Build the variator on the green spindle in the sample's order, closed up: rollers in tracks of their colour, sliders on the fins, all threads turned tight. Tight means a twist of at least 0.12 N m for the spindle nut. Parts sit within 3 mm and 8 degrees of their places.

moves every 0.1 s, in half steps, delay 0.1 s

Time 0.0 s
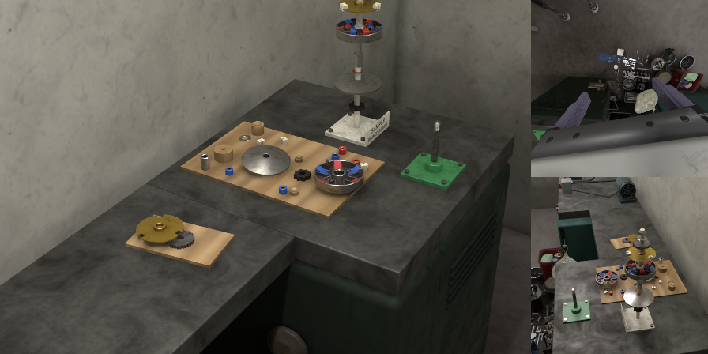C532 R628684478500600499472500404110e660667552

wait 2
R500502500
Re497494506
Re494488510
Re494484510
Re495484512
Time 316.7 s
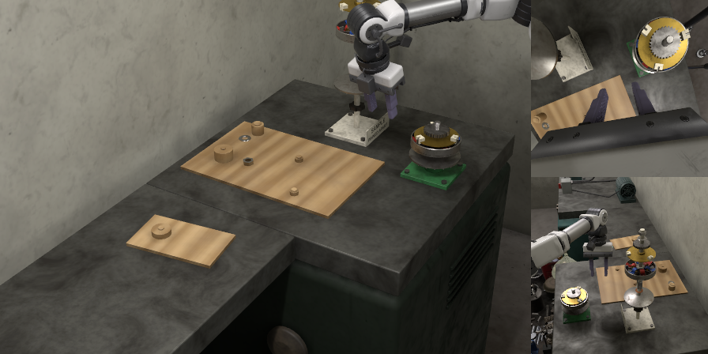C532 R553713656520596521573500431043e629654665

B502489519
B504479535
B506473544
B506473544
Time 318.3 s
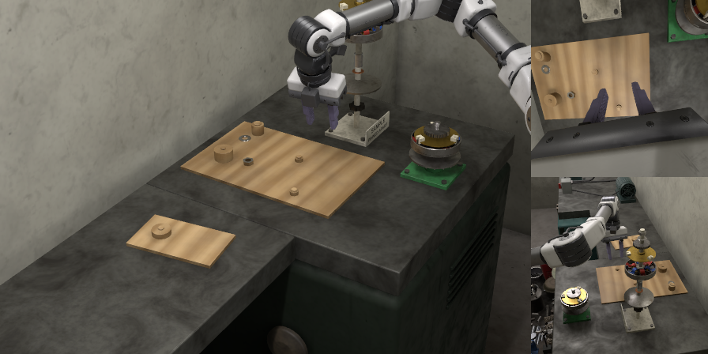C532 R518713646513596526590500456043e589654676

hold
hold
hold
hold
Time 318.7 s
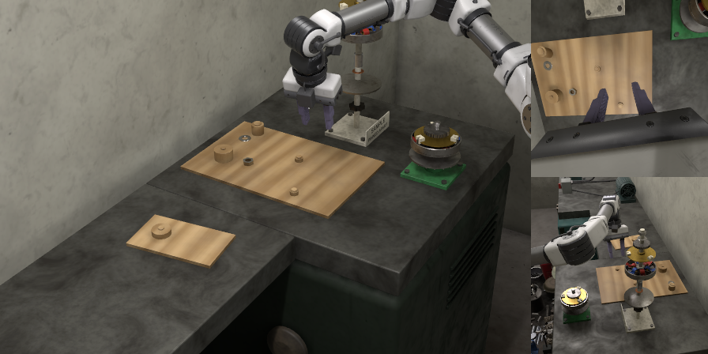C532 R517713645512596526590500457043e587654676

hold
hold
R479508512
R457518525
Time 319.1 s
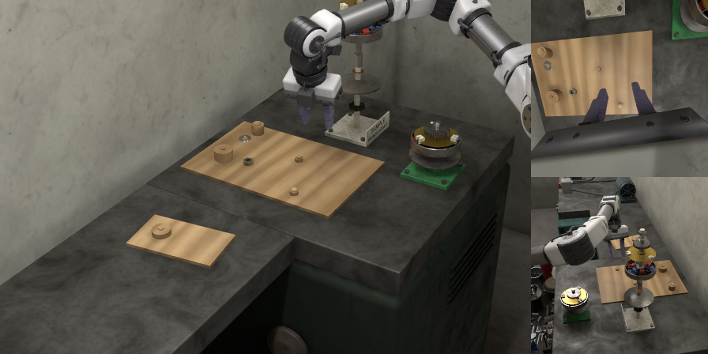C532 R517713645512596526590500457043e587654676

R437526535
R425528542
R421530547
R420532550500500500500
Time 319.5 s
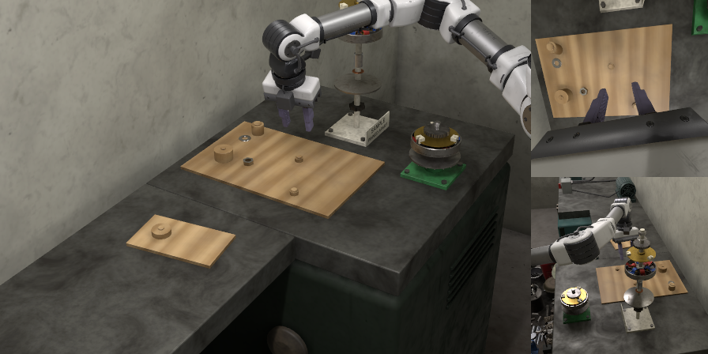C532 R505718652512596526590500457043e580658674

R423534555
R426534560
R436534568
R445534576
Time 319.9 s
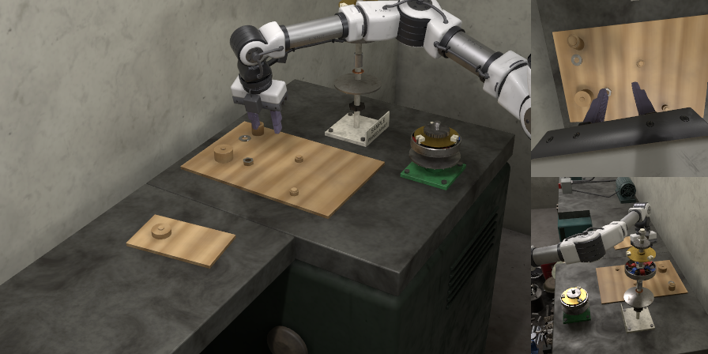C532 R488725664513596526590499457043e569665668

R459534584
R469534588
R477530583
R486526571
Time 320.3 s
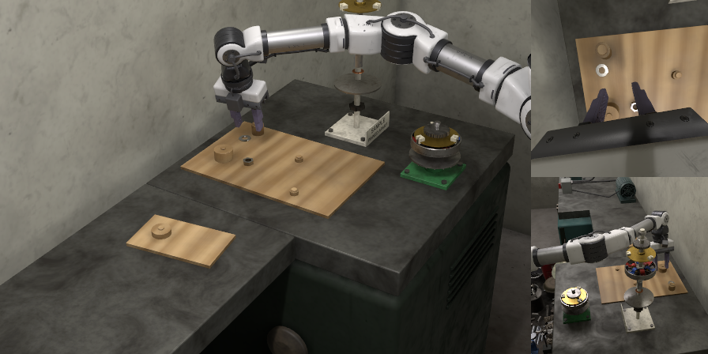C532 R479731679513596526590499457043e561673663

R491518552
R495512535500500500500
R497504518
R499502505
